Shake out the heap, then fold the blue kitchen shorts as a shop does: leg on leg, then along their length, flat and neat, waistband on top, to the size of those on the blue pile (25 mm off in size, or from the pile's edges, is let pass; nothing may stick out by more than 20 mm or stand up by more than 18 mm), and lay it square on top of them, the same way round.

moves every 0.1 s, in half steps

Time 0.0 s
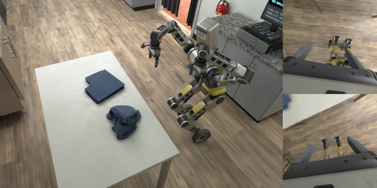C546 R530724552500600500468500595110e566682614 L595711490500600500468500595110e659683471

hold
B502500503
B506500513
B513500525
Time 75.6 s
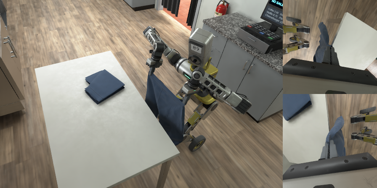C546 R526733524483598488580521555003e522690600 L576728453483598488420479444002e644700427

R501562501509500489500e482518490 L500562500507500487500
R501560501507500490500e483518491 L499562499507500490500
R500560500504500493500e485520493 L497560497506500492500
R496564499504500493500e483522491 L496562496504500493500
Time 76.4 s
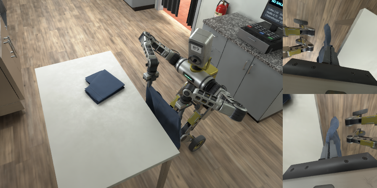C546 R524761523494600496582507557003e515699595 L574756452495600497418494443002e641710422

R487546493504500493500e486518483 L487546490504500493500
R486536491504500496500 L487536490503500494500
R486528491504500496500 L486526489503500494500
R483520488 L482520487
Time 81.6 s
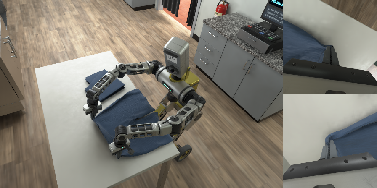C546 R425774454488599492581514556003e469720519 L474770383488599492419486444002e550721406

B539500500
B528500500
B516500500
hold
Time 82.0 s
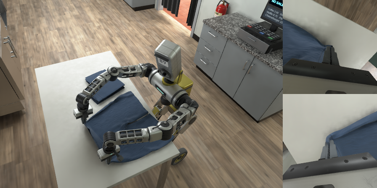C546 R414774446488599492581514556003e458720511 L463770376488599492418486444002e539721398

hold
L501496501 B500500500
hold
hold
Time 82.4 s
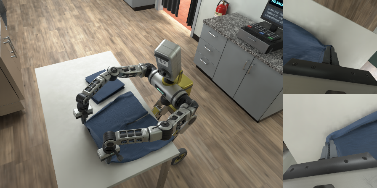C546 R413774446488599492581514556003e458720512 L463769376488599492419486444002e539720398

hold
hold
R500502500 L499506499
R499504499 L497510497
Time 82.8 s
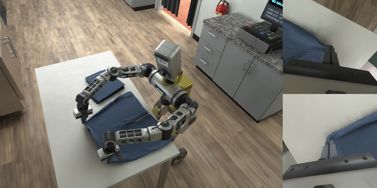C546 R414774446488599492581514556003e458720512 L463770376488599492419486444002e539721398

R496508499 L494514494
R496512499501500499500 L493516493
R497514500 L493520493
R497512500 L493522493
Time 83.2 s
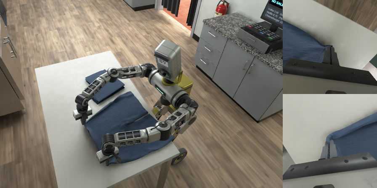C546 R413776446489599493582513556003e458722510 L462773375488599492418486444002e537723399

R494512500501500499500 L492522491
R494512500 L492520491
R496512499 L492520491
R496510499500500500500 L493518493
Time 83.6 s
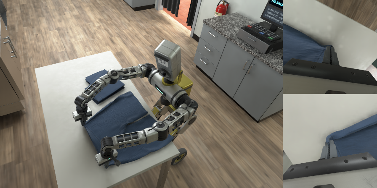C546 R412779445490599493582512557003e459724508 L460778373488599493418486444002e534726401

R496508499501500499500 L494514494
R497506500 L497510494
L500506494
hold
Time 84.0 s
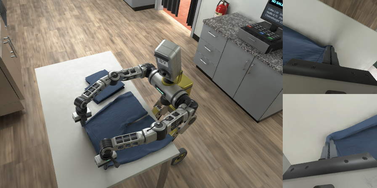C546 R412781445491599494582511557003e460726506 L459780372488599493418486444002e533728402

hold
hold
R497500503500500500537 L500500497499498499538
hold
R499500501
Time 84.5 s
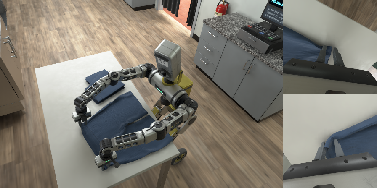C546 R411781445491599494582511557027e460726506 L459781372489599492419486443023e532728403

hold
hold
hold
hold
R501496499499500499515 L501496501500500500515
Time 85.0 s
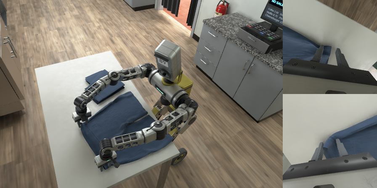C546 R411781445491599494582511557040e460726506 L459781372489599492419486443040e532728403

R500492500 L501492501
R500486500 L500486500
R500480500 L499482501
R500474500 L499476501
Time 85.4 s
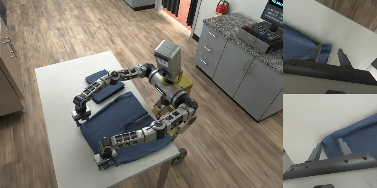C546 R412778445491599493582511557055e460725506 L459778372489599492419486443055e532727403

R500472500 L500472500
R500470500 L500470500
R500470500501498501500 L500470500500502500500
R500472500503492500500 L500470500500508500500
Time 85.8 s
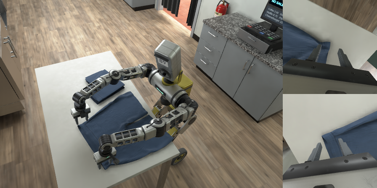C546 R411770445491599494581511558055e462722505 L459771372489599492418486444055e531724405

R500474500503484500500 L500472500499516499500
R501476501501476501500 L503472500499524499500
R501474504501470501500 L506470500497528497500
R501474504504466501500 L508470500497530497500
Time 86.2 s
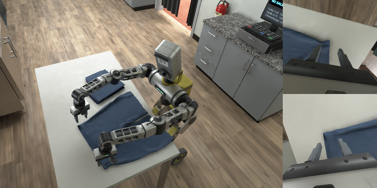C546 R412765446492599494570510570055e463720503 L459765372489599493410487458055e530722407

R503476503504466501500 L508472500497532497500
R503476506503466503500 L511472500497532497500
R503476509501466501500 L513472502497532497500
R504476510501466501500 L516474502497532497500
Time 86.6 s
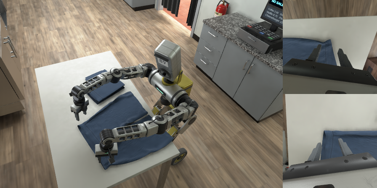C546 R412759447492599494546509588055e463718504 L462758372489599493402488485055e532718405

R506478509504466501500 L517474500499532496500
R504478510504468501500 L518472502499532496500
R504478510503468500500 L520474503497530497500
R505478514501466501500 L524474502497530497500
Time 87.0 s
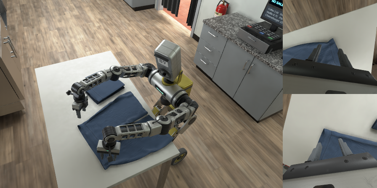C546 R413754449493600494522508597055e463715506 L466752373490599494401491509055e536715403

R507480513503466503500 L524474502497532497500
R505480514504468501500 L524474502497532497500
R507480516503466500500 L527476502499530496500
R505480517501466501500 L530474502499530496500
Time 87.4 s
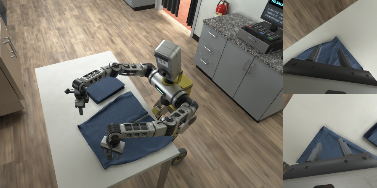C546 R415750453493600494496506600055e461711512 L472746373491599494406493533055e542711399

R507482518503468503500 L531474503497532497500
R508484517504468501500 L533476502497532497500
R508484517503466500500 L533476502500530497500
R508486517503466500500 L533476502500530497500
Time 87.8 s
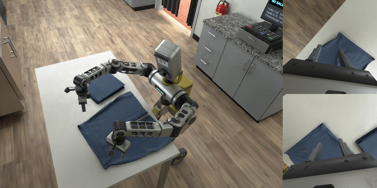C546 R416746457493600494470503595055e459709517 L479741373492600495416496555055e549709395

R507486518503470503500 L533478502497530497500
R507488516503474503500 L528482500497526497500
R507492513503480500500 L523486500500520497500
R504496510501486499500 L517490500500514497500
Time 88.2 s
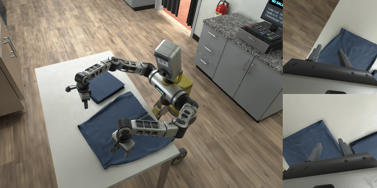C546 R418744460493600495453501588055e458707522 L485737374492600495428498569055e555707393

R503496506500490500500 L513494502499508499500
R501498504500494500500
L501500499500502500500
hold
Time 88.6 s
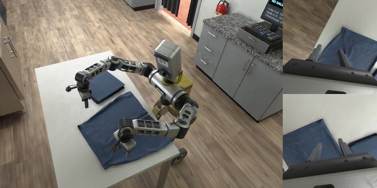C546 R418744461493600495450501587055e458707523 L486736374492600495430498571055e556707392

L499500501
hold
hold
R507500507500498500485
